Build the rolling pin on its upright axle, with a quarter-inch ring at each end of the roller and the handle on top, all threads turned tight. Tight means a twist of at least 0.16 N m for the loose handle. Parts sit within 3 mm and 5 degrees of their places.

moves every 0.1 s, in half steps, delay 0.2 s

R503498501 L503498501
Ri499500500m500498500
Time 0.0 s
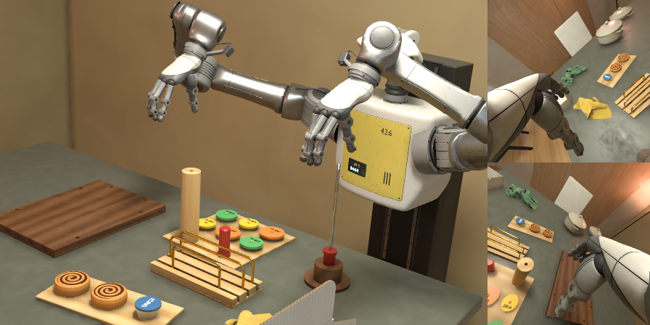C520 R468629687500600500426500433104t509490633i525612635m507613635r489613631e475622778 L552615581500600500574500567104t509510633i525388635m506387635r489387631e648608584

Ri497500500m499479498r500489501
Ri494500500m498453484r499455493
Ri493500499m500442458r499437468
Rm501459454r500448443
Rm502483468r500477450
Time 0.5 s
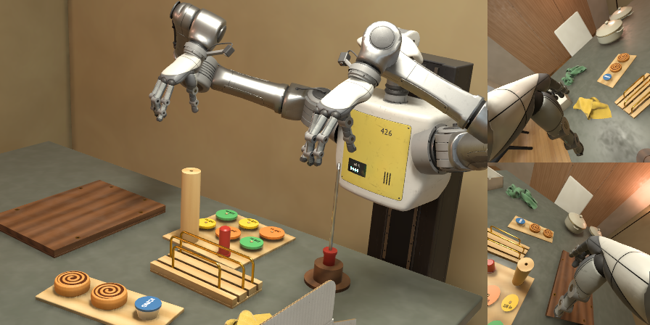C520 R468629687500600500426500433088t509490633i520612635m505575626r488581629e475622778 L552615581500600500574500567104t509510633i525388635m506387635r489387631e648608584

Rr501495477
Rm500499493r501499493
Rm500500495r501500497
hold
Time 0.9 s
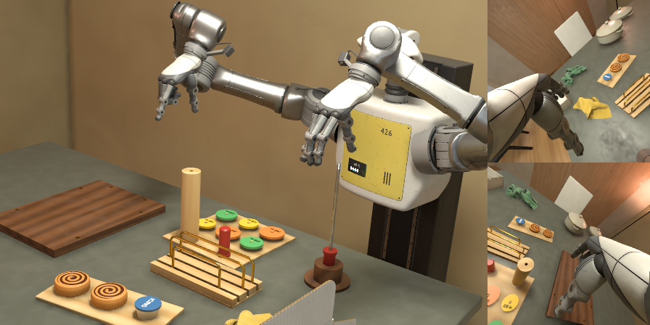C520 R468629687500600500426500433073t509490633i517612634m507547585r488543575e475622778 L552615581500600500574500567104t509510633i525388635m506387635r489387631e648608584

hold
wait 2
B497497499
B489491497
B478482494
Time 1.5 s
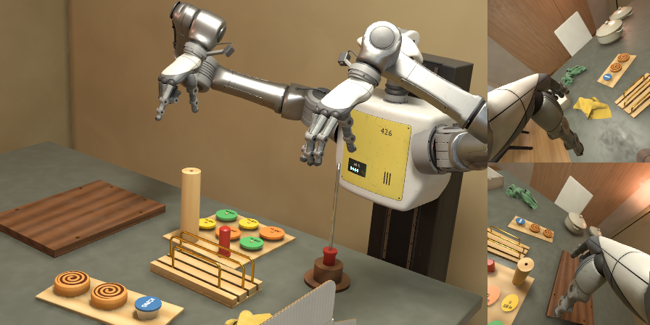C520 R468629687500600500426500433073t509490633i517612634m507547581r489543571e475622778 L552615581500600500574500567104t509510633i525388635m506387635r489387631e648608584

B467474491
B459467489
B454463487
B453461487
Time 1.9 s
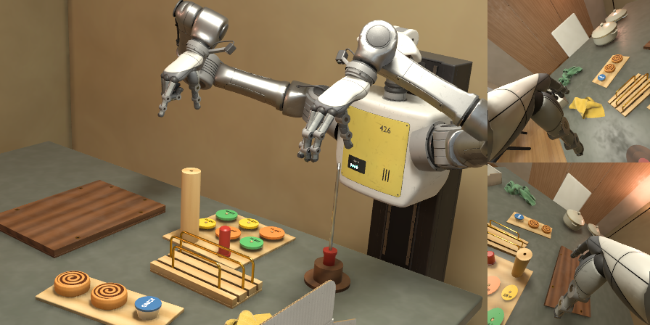C520 R469629699500600501425500434073t509490633i517612634m507547581r489543571e478622791 L551615592500600501575499566104t509510633i525388635m506387635r489387631e647608595

B454463487
B458466488
B464471490
B474478492
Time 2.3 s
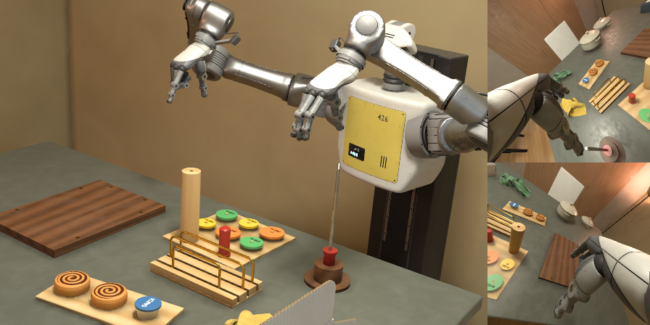C520 R472629732500600500423500437073t509490633i517612634m507547581r489543571e484622822 L550615621500600500577500563104t509510633i525388635m506387635r489387631e646608619

B484487495
hold
hold
hold
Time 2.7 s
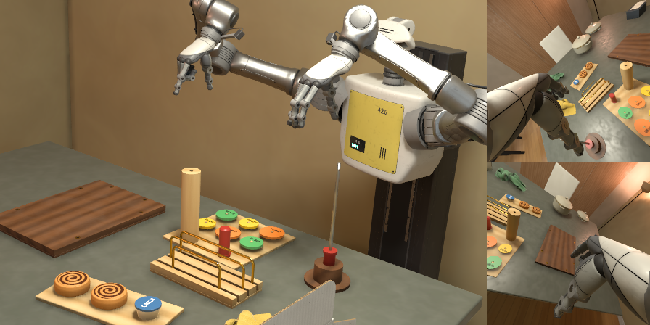C520 R474629751500600500421500439073t509490633i517612634m507547581r489543571e488622840 L549614639500600500579500561104t509510633i525388635m507387635r489387631e645608634

hold
hold
hold
hold
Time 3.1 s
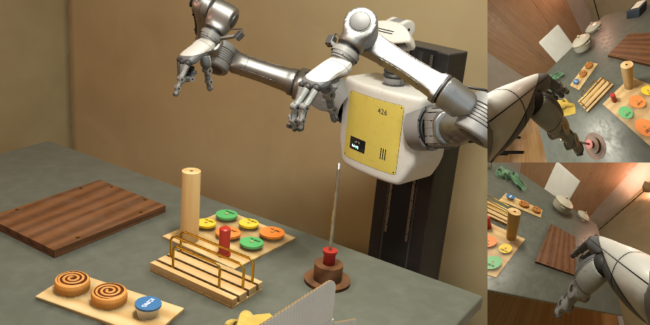C520 R474629750500600500421500439073t509490633i517612634m507547581r489543571e489622840 L549615638500600500579499561104t509510633i525388635m506387635r489387631e645608634

hold
hold
hold
hold
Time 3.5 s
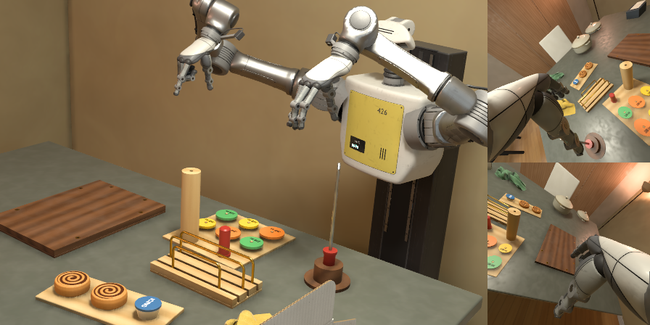C520 R474629750500600500421500439073t509490633i517612634m507547581r489543571e489622841 L549615638500600500579500561104t509510633i525388635m506387635r489387631e645608634

hold
L503498501
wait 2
L494502505500502500500t501496501i500504501m500504500r500504500
L478510510500506500500t501493501i500507501m500507500r500507500
L457522516500510500500t502491500i500510500m500510500r500510500
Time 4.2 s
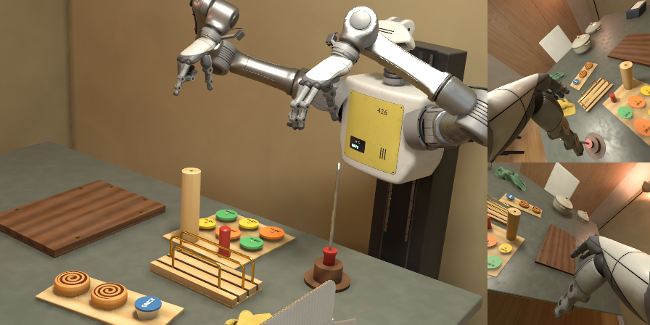C520 R474629750500600500421500439073t509490633i517612634m507547581r489543571e489622841 L549615638500600500579500561104t509510633i525388635m506387635r489387631e645608634

L436532524500514500500t502490500i500510500m500511500r500510500
L422538531498518501500t500498500i500499500m500501500r500505500
L414542534499520503500t500487501i500506501m500505500r500505500
L411544536501520502500t500498500i500503500m500503500r500502500
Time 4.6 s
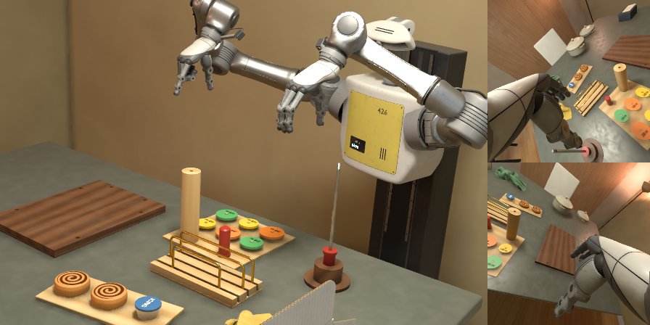C520 R474629750500600500421500439073t509490633i517612634m507547581r489543571e489622841 L540619641501600500583499556085t510500634i525399636m506398635r489397631e638610634

L411544536501520502500t500498499i500501499m500505500r500503500
L409544537499522503500i500500499
L410544534499522503500t500495500i500501500m500502500e426522522
L410546534501520502500t501483500i500509501m500505500
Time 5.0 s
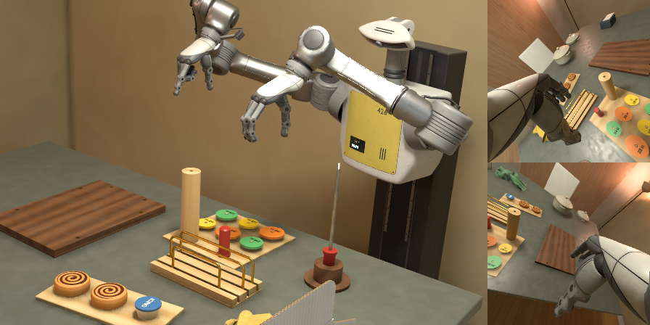C520 R474629750500600500421500439073t509490633i517612634m507547581r489543571e489622841 L521629649501600500590499543076t511494634i525402636m506402635r489402631e622615636

L410544534501520502500t500501500i500501500m500499500
L410544534499520503500m500498500
L410544534499520503500
L416546533499520503500
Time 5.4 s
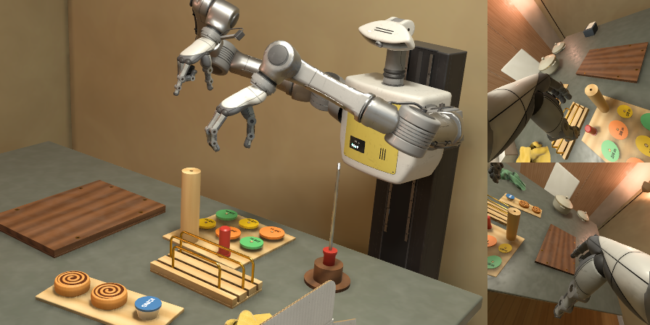C520 R474629750500600500421500439073t509490633i517612634m507547581r489543571e489622841 L504637655501600501595499530063t513485634i525406636m506406635r489403631e606620642

L425546529499518503500
L448544520499512503500
L474540510499506503500
L494526501
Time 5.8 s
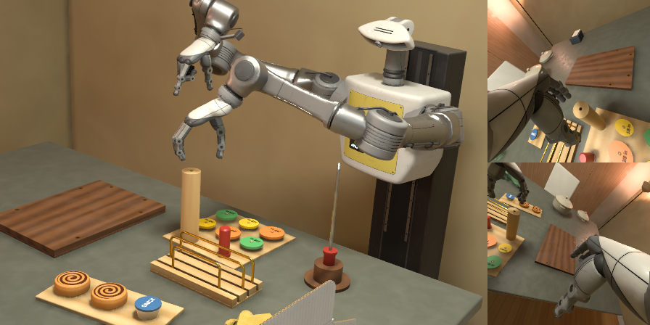C520 R474629751500600500421500439073t509490633i517612634m507547581r489543571e489622841 L483649664501600500599499514075t511495634i525403636m506403635r489403631e591625651

L502510499
hold
hold
R503498501
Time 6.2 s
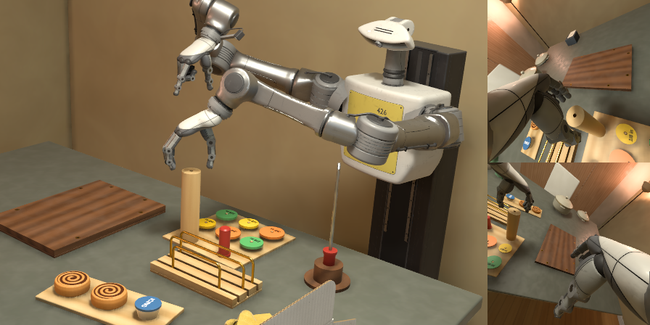C520 R474629750500600500421500439073t509490633i517612634m507547581r489543571e489622840 L479655665500600500599500511075t511495634i525403636m506403635r489403631e588629653

hold
L504496498
L506496499
L506496499
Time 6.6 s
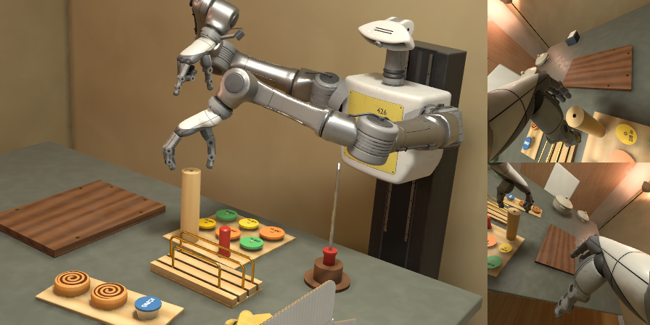C520 R474629751500600500421500439073t509490633i517612634m507547581r489543571e489622841 L479655665500600500599500511075t511495634i525403636m506403635r489403631e588629653

hold
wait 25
L503510501t500498500i500501500m500501500r500501500
L503522501500502500500t501494500i500504500m500505500r500505500
L503532501t501491500i500507500m500508500r500508500
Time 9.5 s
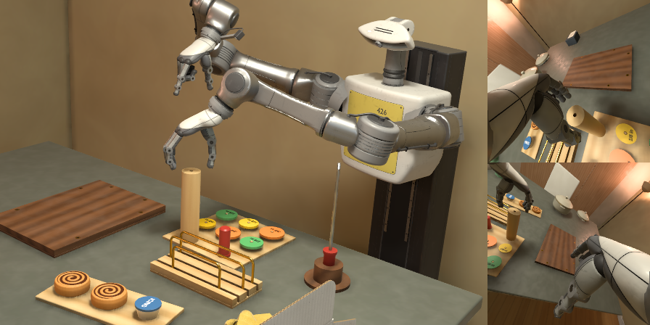C520 R474629751500600500421500439073t509490633i517612634m507547581r489543571e489622841 L479654665500600500599500511075t511495634i525403636m506403635r489403631e589629652

L502534499t502490500i500510500m500510500r500510500e499516498
L503530501t502489500i500511500m500511500r500511500
L503524501t502490500i500511500m500511500r500511500
L503514501t501491501i500511500m500511500r500511500
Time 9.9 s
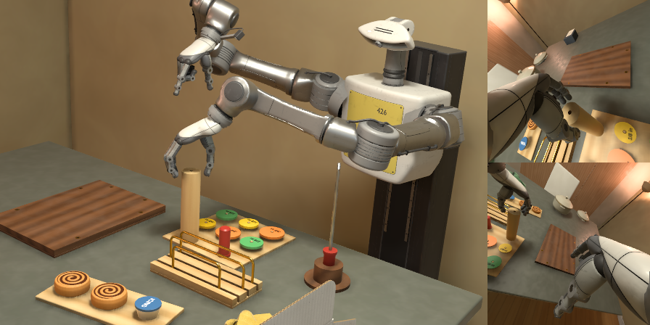C520 R474629750500600500421500439073t509490633i517612634m507547581r489543571e489622841 L479661665500600500599500510060t513486634i525410636m506411635r489411631e589632651

Lt499503500i500511500m500511500r500511500
Lt500498499i500502499m500501499r500505500
Lt501483496i499505498m500500499
Lt503469492i499509497m500501498
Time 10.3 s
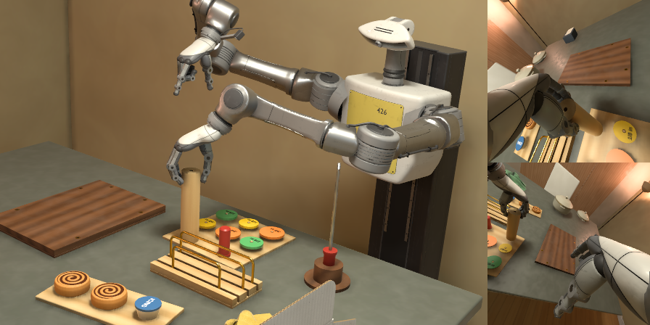C520 R474629751500600500421500439073t509490633i517612634m507547581r489543571e489622841 L479664665500600500599500511041t514479635i525422636m506422636r489423631e589634651

Lt503470492i499514497m500506498
Lt502473492i498519495m500511497
Lt502474493i498520495r500502500
Lt502474493
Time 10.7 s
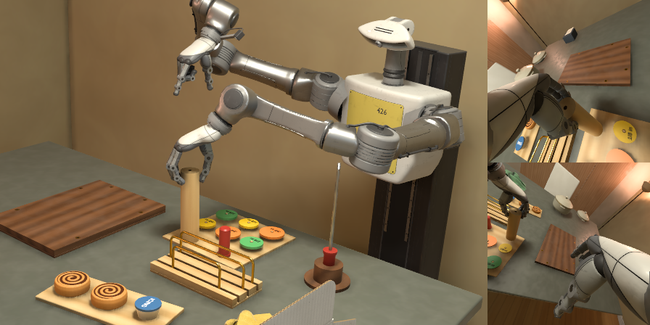C520 R474629751500600500421500439073t509490633i517612634m507547581r489543571e489622841 L479664665500600500599500510038t514475633i525420635m506421635r489426631e589634651

Lt502473492
Lt502473492
Lt502473492
Lt502473492
Lt502473492
Lt502473492
Lt502473492
Lt502473492
Lt502473492
Lt502473492
Rt500503501i499495502 Lt502473492
Rt501506501i500490502 L504486500t502473492
Ri500491501 L504470500t502473492
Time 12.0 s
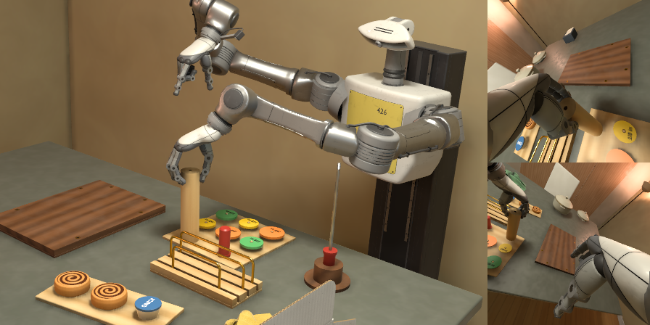C520 R474629751500600500421500439073t509490633i517612634m507547581r489543571e489622841 L479664665500600500599500510038t514476633i526422635m506422635r489428631e589634651

Rt501504500 L502450499500498500500t502473492
Rt501503500 L503434501t502473492
Rt500501500 L503416501500498500500t502473492
Rt500504501i500495501m500500499r500500499 L504402500501496502500t502473492
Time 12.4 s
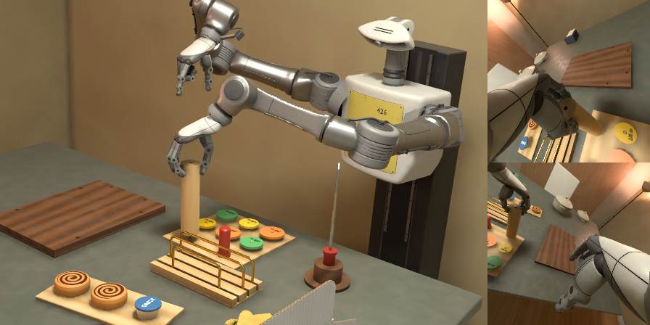C520 R474629750500600500421500439062t510497634i517602635m507547581r489543571e489622841 L479658665500600500599500511038t514476633i526422635m506422635r489428631e589631652

Rt500499500i499500500r500501500 L506396499501494502500t502473492
Ri499500500r500500501 L510396498500494500500t502473492e490436529
Rt500504500i500496500r500500499 L519398493t502473492
Rt500512501i501488501m500500497r500500497 L532400489498494501500t502473492
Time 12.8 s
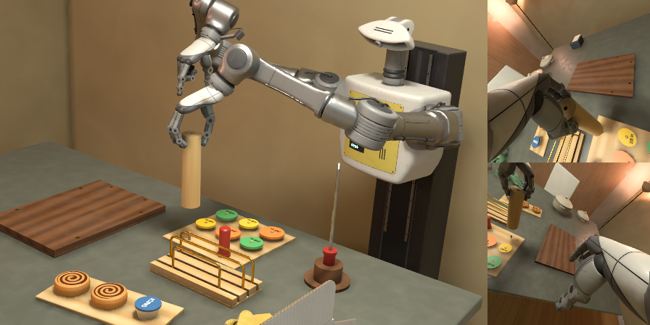C520 R474629751500600500421500439059t510498634i516601636m507547580r489544571e489622841 L479638665500600501599500514037t514476633i526422635m506422635r489428631e587621655

Rt500517501i501483501 L550410480498494501500t502473492
Rt500497499i500507499m500500501r500500501 L566422475500494500500t502473492
R509502487500502500500m500500503 L577434470500494500500t502473492
R518508472497504499500 L585446469500494500500t502473492
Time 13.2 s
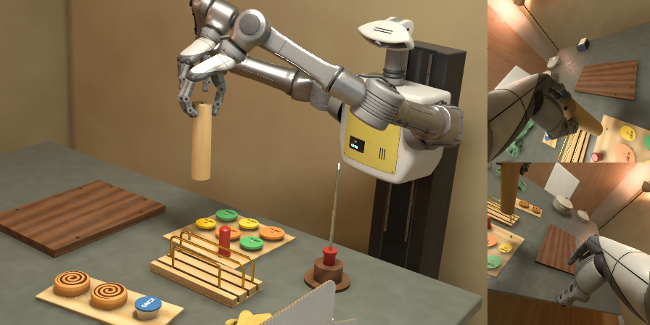C520 R474629751500600500421500439041t512511635i517588637m507547577r489544569e489622841 L487618662500600500598500518038t514476633i526422635m506422635r489428631e590609658

R529520449494508496500r500500501 L590456466t502473492e562482464
R539528428493512494500i500501500 L592460465502496499500t502473492e568482466
R546534414491516495500t500499500 L594462464502494499500t502473492
R547536409491516495500 L594462464t502473492
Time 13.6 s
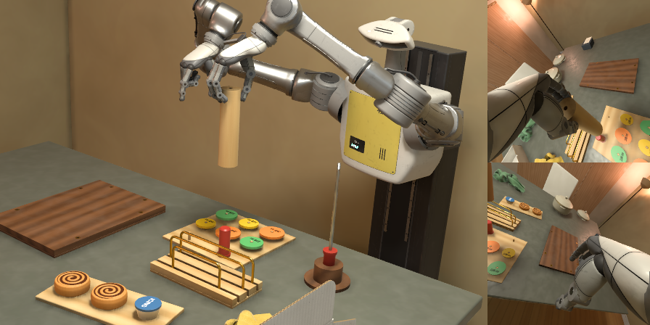C520 R478632743502600497418500442058t510500634i516602635m507547580r489544571e487623836 L504607655499600500598501522038t514476633i526422635m506422635r489428631e602604650

R549536408491516495500 L593464467499496498500t502473492
R549536408488516494500 L593462467499494498500t502473492
R549538408488516494500 L593462467t502473492
R550538410488516494500e507502417 L593462467502496499500t502473492
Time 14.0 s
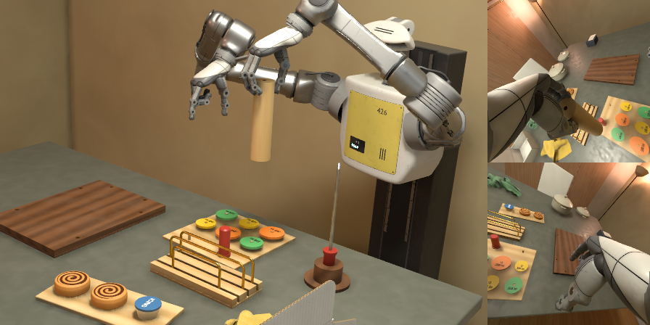C520 R487640722506599490412500452059t510499634i516603635m507547580r489544571e485625818 L523600647499600499597501525037t514476633i526422635m506422635r489428631e618601643

R550538410489516496500e511500417 L592464465502496499500t502473492
R548540411488516497500 L592462465501494497500t502473492
R545546412488516497500 L590462466t502473492
R544552415488516497500 L589462469500496500500t502473492
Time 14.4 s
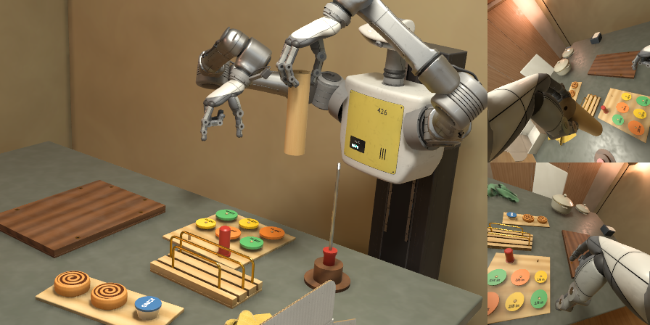C520 R498649702508598482407500463059t510499634i516603635m507547580r489544571e486626800 L543592639499600500596501529037t514476633i526422635m506422635r489428631e632600639

R544558419488516497500 L589462469500494500500t502473492
R542564425488518497500 L592462470t502473492
R538572431486518498500 L590460470499496498500t502473492e552488506
R535578434486516498500 L588460471499496498500t502473492e556484511
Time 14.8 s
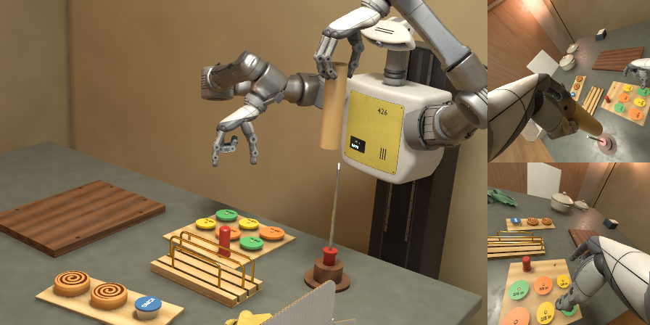C520 R507661683507596473403500475059t510499634i516603635m507547580r489544571e490631782 L562585631499600500595500532037t514476633i526422635m506422635r489428631e645598638

R534582437488516499500 L586462472499494498500t502473492e555478514
R533582440488516499500 L580464473t502473492e545484512
R531582443487514500500e537562447 L568474476500496500500t502473492e535494508
R528580451488514499500e535558457 L551488482t502473492
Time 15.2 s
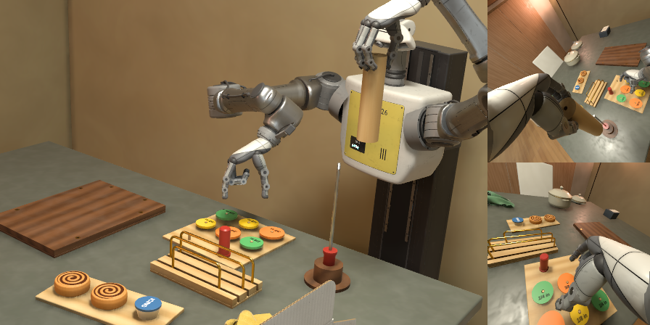C520 R514678667505593464401500487059t510499634i516603635m507547580r489544571e497641767 L581577624500600500593500536037t514476633i526422635m506422635r489428631e658595640

R519568469493510499500e529550468 L531504492t502473492
R507548488e515534486 L517516499t502473492
R500526500 L506512504t502473492
R499508503498500501500 L501502506500498500500t502473492
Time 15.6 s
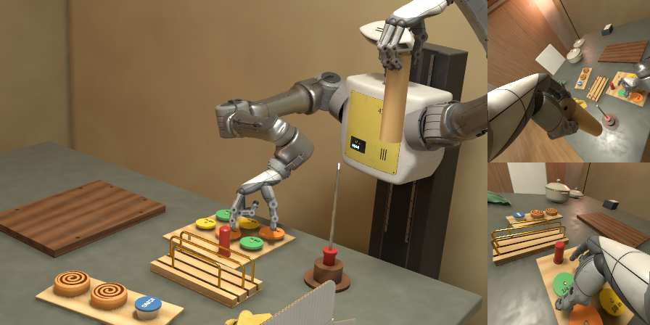C520 R519693658502591458400500496059t510499634i516603635m507547580r489544571e504652758 L591577620500600500593500537037t514476633i526422635m506422635r489428631e666595641

Lt502473492
Lt502473492
Lt502473492
Lt502473492
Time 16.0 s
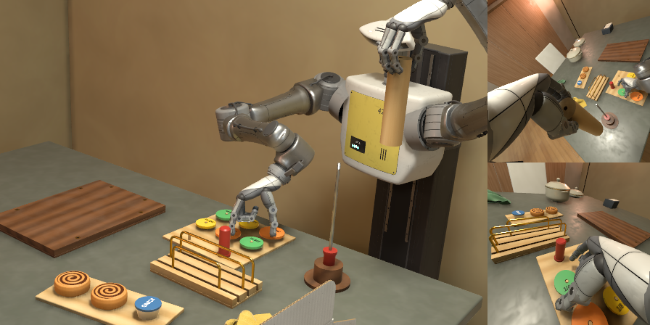C520 R519696657502591458400500496059t510499634i516603635m507547580r489544571e504654757 L591578620500600500593500537037t514476633i526422635m506422635r489428631e668596641

R500496504 Lt502473492
L498496505t502473492
R500496504 L497496508t502473492
R500496504 Lt502473492
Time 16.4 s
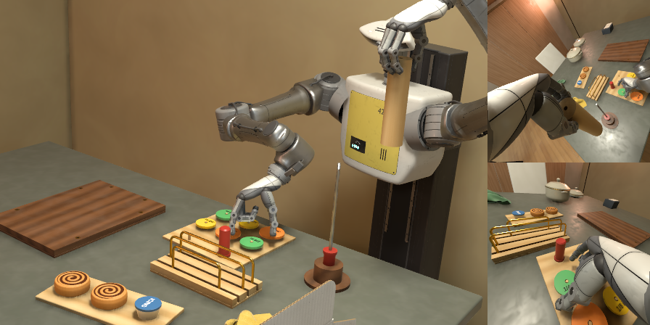C520 R519696658502591458400500495059t510499634i516603635m507547580r489544571e504654758 L591578620500600500593500537037t514476633i526422635m506422635r489428631e668596641

Lt502473492
Lt502473492
R499500503t500502500i500497500 Lt502473492i497519495
R499514503t501505500i500494500 Lt502473492
R499528503t501508500i500491500 Lt502473492
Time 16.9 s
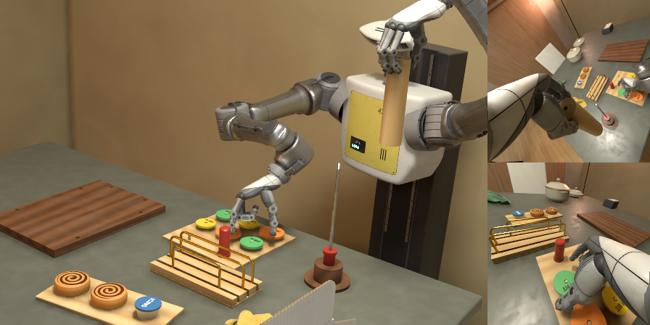C520 R519695658502591458400500495059t510499634i516603635m507547580r489544571e504654758 L591578621500600500593500537037t514476633i526422635m506422635r489428631e668596641

R501532502t502510500i500490500 Lt502473492
R502530504t502511500i500490500 Lt501473492
R500518504t502511500i500489500 L502496504t501473492
Rt502510500i500495500 Lt501473492
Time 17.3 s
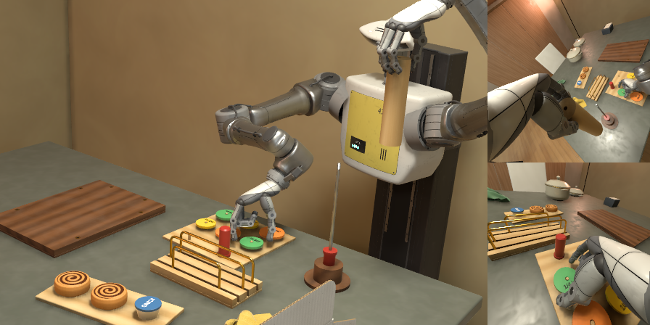C520 R519700658502591458400500496047t511507634i516593635m507547580r489544571e505656758 L591578621500600500593500537038t514476633i524422635m506422635r489428631e668596641

Rt499500500i500498500 Lt501473492
Rt500505500i501493500m500500498r500500499 Lt501473492
R501498502t500510499i501486499m500500496r500500497 Lt501473492
Rt500514498i501485498 Lt501473492
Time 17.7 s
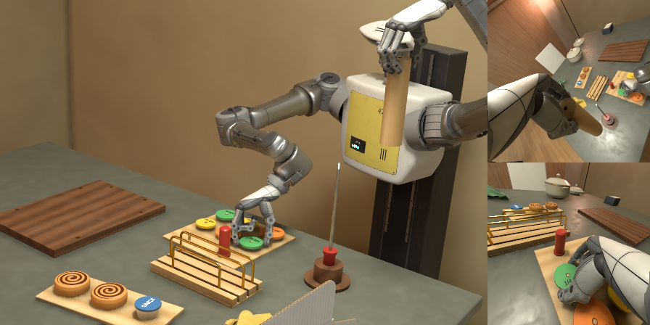C520 R519703658502591458400500495037t513514634i516588635m507547580r489544571e505657758 L591578621500600500593500537038t514476633i524422635m506422635r489428631e668596641

Rt501515498i501486498m500500497r500500497 Lt501473492
Rt500515498m500500497r500500497 Lt501473492
Rt500515498m500500497r500500497 Lt501473492
Rt500515498m500500497r500500497 Lt501473492
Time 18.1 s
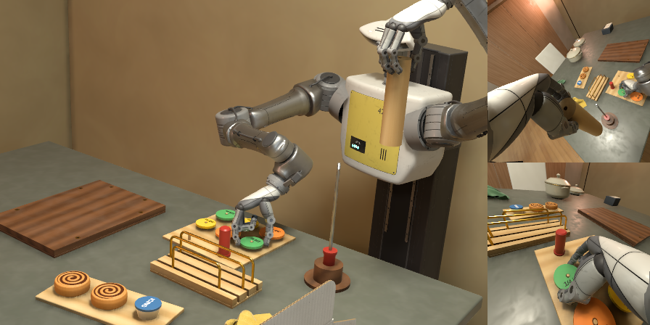C520 R519703658502591458400500496036t513514634i516585635m507547576r489544568e505657758 L591578621500600500593500537038t514476633i524422635m506422635r489428631e668596641

R501494502t500515498i501486498m500500497r500501497 Lt501473492
R501480502t500515498m500500497r500501497 Lt501473492
R503460501500498500500t500514498m500500497r500501497 Lt501473492
R511436495500492500500t500515498m500501497 Lt500473492
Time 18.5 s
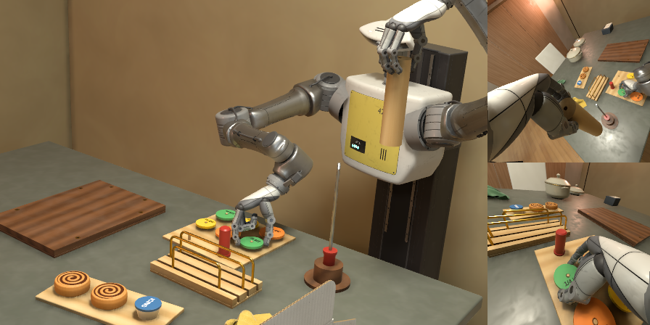C520 R519703658502591458400500496035t513515634i516585635m507547572r489544564e505657758 L591578621500600500593500537038t514476633i524422635m506422635r489428631e668596641

R519418489500486500500t500515498r500501498e502462490 Lt500473492
R528404480500482500500t500515498m500501498e507458486 Lt500473492
R533398476500478500500t500515498r500502499 Lt500473492
R536396474500474500500t500515498 Lt500473492
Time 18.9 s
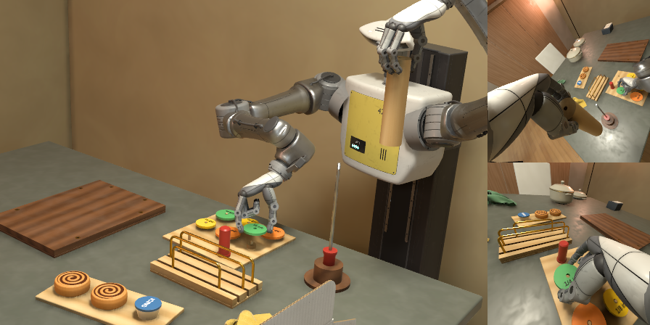C520 R521691656504591458401500490036t513514634i516585635m507548569r489545561e504651757 L591578621500600500593500537038t514476633i524422635m506422635r489428631e668596641

R536396474497474499500t500515498 Lt500473492
R537398471497476499500t500515498 Lt500473492
R537398471500476500500t500515498e527452474 Lt500473492
R539398470500476500500t500515498 Lt500473492
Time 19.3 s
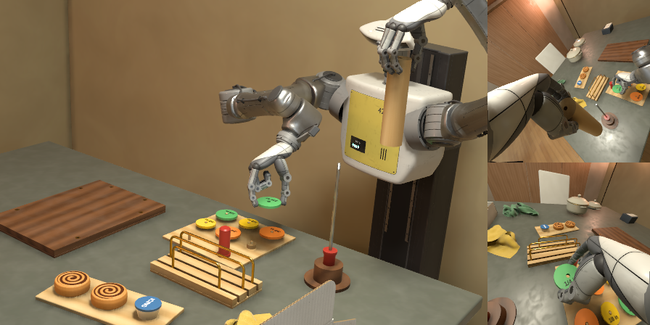C520 R529669650512591459404500473036t513514634i516585635m507548567r489547560e507638753 L591578620500600500593500537038t514476633i524422635m506422635r489428631e668596641

R541400469497476499500t500515498 Lt500473492
R543400469497476499500t500515498 Lt500473492
R544402468498474501500t500515498 Lt500473492
R547406464498474501500t500515498 Lt500473492
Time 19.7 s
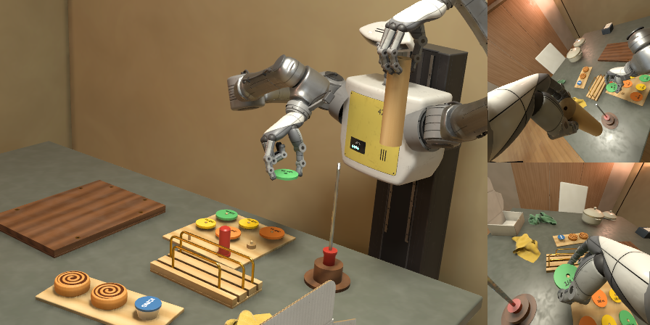C520 R537648643519591462410500456036t513514634i516585635m507548567r489547560e513627748 L591578620500600500593500537038t514476633i524422635m506422635r489428631e667596641

R554412459497474499500t500515498 Lt500473492
R561434456497474499500t500515498 Lt499473492
R564460452497474499500t500515498 Lt499473492
R564494452497478499500t500515498e563504457 Lt499473492
